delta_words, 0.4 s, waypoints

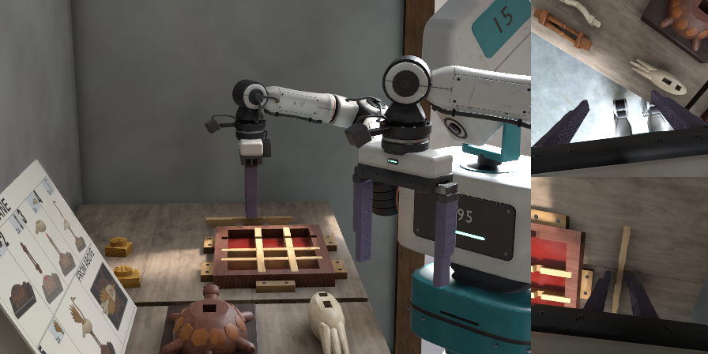R -35 525 1835, 0 100 1, -6 -1 100, 36. L 187 406 1138, 0 100 0, -67 0 74, 128. Base. Camera 1342, 0 24 97, 100 1 0

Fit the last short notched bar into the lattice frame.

R down 20 tipaway 0 L right 0 B500500500
